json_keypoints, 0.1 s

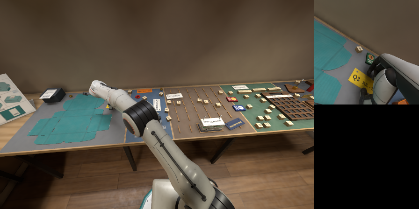R 689 531 772, 0 0 -100, 100 -5 0, 34, tips 21 28 162, 22 105 163, 9 62 105, -14 57 94, -31 55 85. Base. Camera 24 162 1433, 72 2 -69, 3 -100 0
{"arm": {"points": [689.8, 530.2, 891.8, 662.5, 532.0, 771.9, 716.3, 529.3, 771.7], "thumb": [21.5, 28.3, 161.8], "index": [22.1, 104.7, 163.3], "middle": [8.9, 62.2, 105.4], "ring": [-14.2, 57.2, 93.6], "little": [-30.6, 55.1, 84.6]}, "base": [0.0, 0.0, 0.000]}

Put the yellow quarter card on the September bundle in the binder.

{"arm": {"points": [689.2, 529.4, 892.0, 662.3, 531.5, 772.0, 716.1, 528.8, 772.0], "thumb": [21.5, 28.2, 161.8], "middle": [8.9, 62.2, 104.9], "ring": [-14.3, 57.3, 93.6], "little": [-29.4, 55.2, 84.3]}}
